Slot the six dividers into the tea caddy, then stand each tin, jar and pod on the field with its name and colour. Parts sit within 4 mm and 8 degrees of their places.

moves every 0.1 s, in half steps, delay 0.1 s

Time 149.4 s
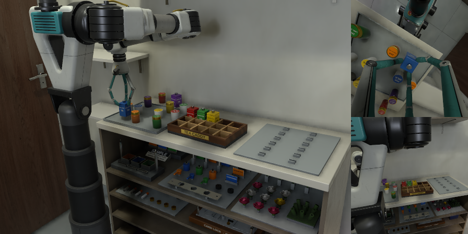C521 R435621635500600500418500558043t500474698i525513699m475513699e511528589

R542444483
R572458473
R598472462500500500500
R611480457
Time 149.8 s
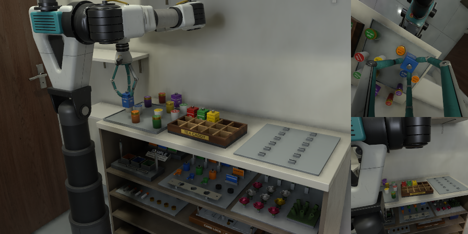C521 R443612632500600500418500557043t500474698i525513699m475513699e521523580

R618486455e578480398
R618488455i489496497m512497497
R617488457499502499500
R617490457
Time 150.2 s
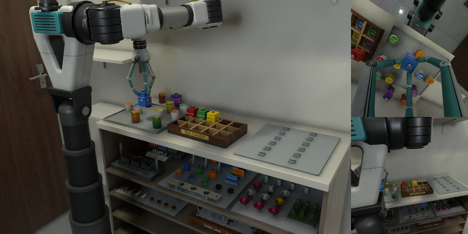C521 R465610624500600500418500557043t500474698i525513699m475514699e533520561

R617490457500504497500
R617488457
R617488457
R617488457500502500500e528490388
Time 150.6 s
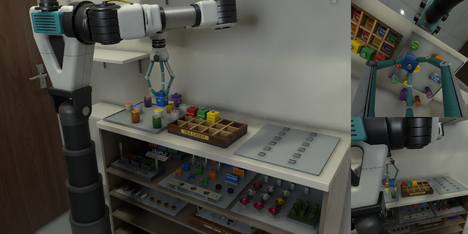C521 R489608615500600500419500559043t500474698i525514699m475514699e541520542

R618488455e520490394
R618488455499504499500e514492400
R617486457t500504499i488497497m511495497e510496405
R617488457e506502409
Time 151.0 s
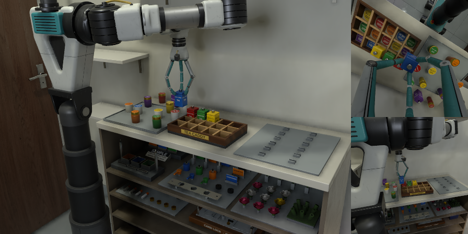C521 R508607608500600500420500560043t500474698i525514699m475514699e544518523

R617488457500502500500e502502413
R617490457e499502424
R615490458e496500432
R611492460500502497500
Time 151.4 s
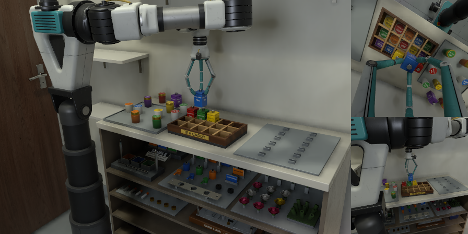C521 R530605601499600500421499561043t500474698i525514699m475514699e544518509

R594498464
R578506470
R550514480m512497497
R529518488
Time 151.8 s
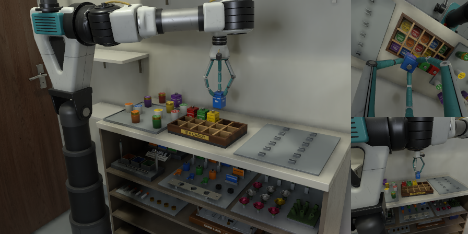C521 R547606594500600500421500562043t500474698i525514699m475514699e543520503

R510516495
R501510499
hold
hold
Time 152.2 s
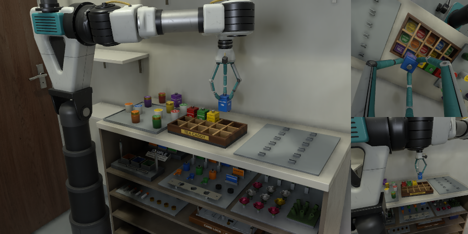C521 R549609593500600500421500562043t500474698i525514699m475514699e543520503

hold
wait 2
R496510499
R493526499
R493552499
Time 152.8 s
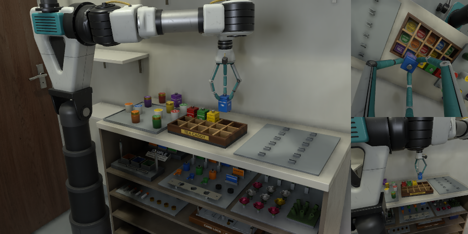C521 R549610593500600500421500562043t500474698i525514699m475514699e543521503

R496568499
R497572497e500518508
R496564499e500514508
R497552500
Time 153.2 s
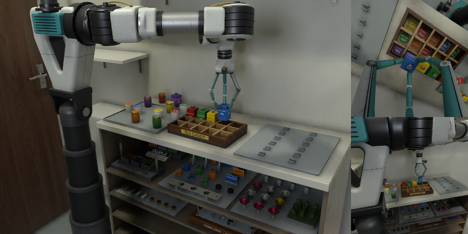C521 R549622593500600500421500562043t500474698i525514699m475514699e544524505

R496542499
R497528500
R496518499
hold
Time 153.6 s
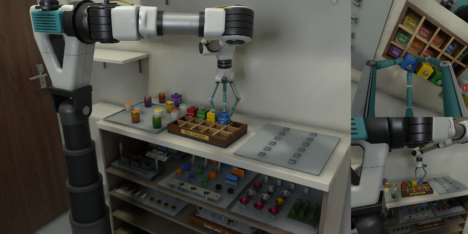C521 R549629593500600500421500562043t500474698i525514699m475514699e544526507

Rt500503500m513497497
hold
hold
Rt500502500i494498499m506498499
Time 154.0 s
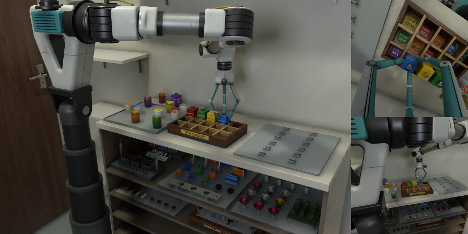C521 R549630593500600500421500562043t500474699i525514699m475514699e544526507

Rt500500499i499500500m500499500
Rt500499500i501500500m499500500
Rt500498500i501501500m499501500
Rt500498500i502501500m499501500
Rt500497500i502502500m498502500
hold
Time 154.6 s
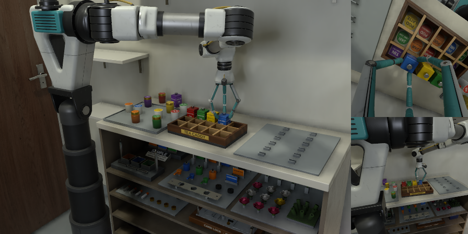C521 R549630593500600500421500562050t500470699i528516699m472516699e544526507

Rt500497500m499501500
R497490500t500497501
R497476500
R495460503
R491446510
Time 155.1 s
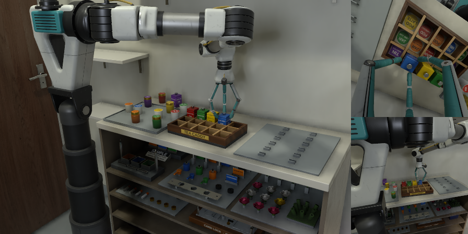C521 R549628593500600500421500562053t500467699i529516699m471516699e544526506

R476446532500502500500t500498500i501501500m498501500
R458458562500508500500e505486555
R447474584500516500500i501501500
R440486594500528500500
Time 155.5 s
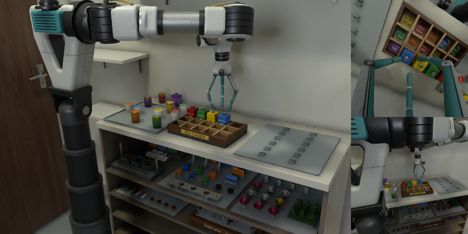C521 R545620601500600500423500564056t500465699i529517699m470517699e544523514

R443494588500538500500
R450496576501544499500
R457496566503546500500
R462498557503546500500e493500553
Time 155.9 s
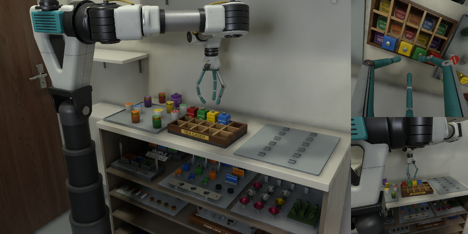C521 R536619616501600500440500580057t500465699i530517699m470517699e544524528

R462498555503544500500
R463498556503544500500
R462496557501546501500
R461496556501546501500
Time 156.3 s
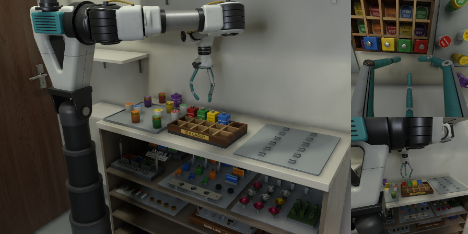C521 R530619626501600501464499593057t500465699i530517699m470517699e542524539

R462498555501546499500
R462498555501546499500
R463498556503546500500
R463496556503546500500e480504552
